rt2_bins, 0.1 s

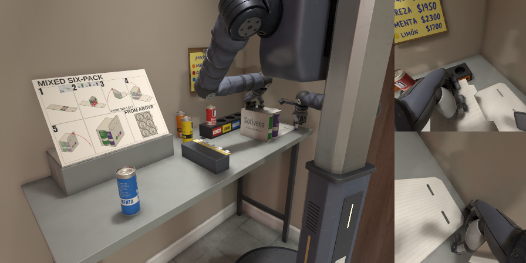R 426 -383 801, 0 2 -100, 73 -68 -2, 31, tips 16 16 107, 16 80 108, 6 44 74, -10 40 67, -21 39 60. L 486 -163 938, 13 -45 -88, -96 -28 0, 6, tips 18 -32 106, 18 -62 108, 7 -43 74, -10 -40 66, -21 -39 60. Base. Camera -522 621 1254, 86 -38 -33, -41 -91 -3

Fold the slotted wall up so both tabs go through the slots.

0 128 128 133 140 132 128 176 128 128 128 128 128 128 128 128 128 128 128 128 128 128 128 128 128 128 128 128 128 234 128 128 128 128 128 128 128 128 128 128 128 128 128 128 128 128 128 128
